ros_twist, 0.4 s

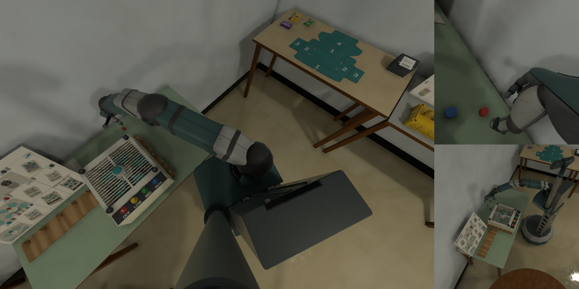R 610 538 832, 0 0 -100, 73 69 0, 30, tips 15 16 125, 15 78 125, 7 44 74. Base. Camera -8 153 1573, 34 -13 -93, -37 -93 0

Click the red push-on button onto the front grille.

twist: {linear: {x: 0.005, y: 0.017, z: -0.095}, angular: {x: 0.00, y: 0.00, z: 0.00}}
gripper: {position: 0.021}
thumb: {thumb_x: 0.000, thumb_y: 0.015, thumb_z: 0.000}
index: {index_x: 0.000, index_y: -0.013, index_z: 0.000}
middle: {middle_x: 0.000, middle_y: 0.000, middle_z: 0.000}
cmd_vel: {linear: {x: 0.000, y: 0.000}, angular: {z: 0.000}}
